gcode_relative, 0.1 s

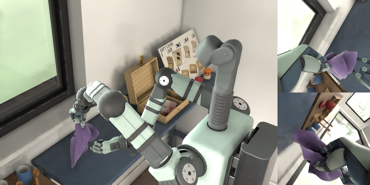R 538 96 138, 98 3 -19, -2 100 4, 19, tips 12 18 104, 13 61 105, 5 37 63, -8 34 55. L 577 129 241, -11 3 -99, -96 24 12, 0, tips 12 -32 106, 15 -43 106, 5 -38 53, -9 -36 47. Base. Camera -266 903 1119, 49 -69 -54, -80 -60 2

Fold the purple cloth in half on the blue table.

T1 G91 G1 X5.6 Y0.0 Z-0.1 A0.1 B-0.6 C0.6 S18.2
